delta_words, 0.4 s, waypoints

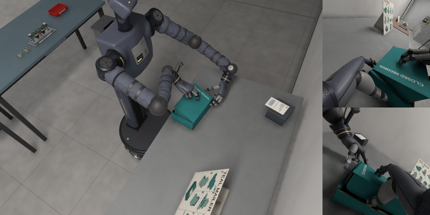R 78 1149 870, 25 96 -13, 76 -28 -59, 74, tips 15 2 125, 24 92 125, 6 92 125, -10 41 66, -21 39 60. L 191 1193 889, -82 56 -9, -22 -17 96, 94, tips 15 7 124, 24 -102 125, 6 -101 126, -10 -40 66, -22 -39 59. Base. Camera 1255, -8 82 57, 100 10 0

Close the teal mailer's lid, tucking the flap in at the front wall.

R left 1 down 6 away 2 tipnear 2 tipright 2 close 16t502505500i500500500r500499500l500500500 L left 1 tipaway 0 close 2t500500500i501505502m500500500r500499499l500500500 B500500500
